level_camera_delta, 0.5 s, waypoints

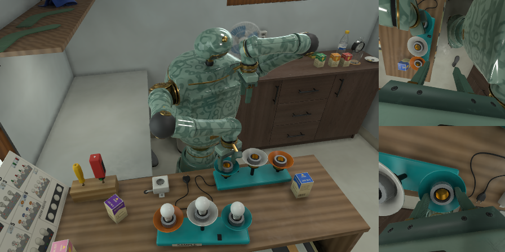R 140 835 800, -1 100 0, -84 -1 -54, 62. L 219 573 942, 0 100 1, -14 0 99, 58. Base. Camera 949, -2 61 79, 100 3 0

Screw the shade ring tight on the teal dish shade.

R501501500501421500488 L500500500 B500500500
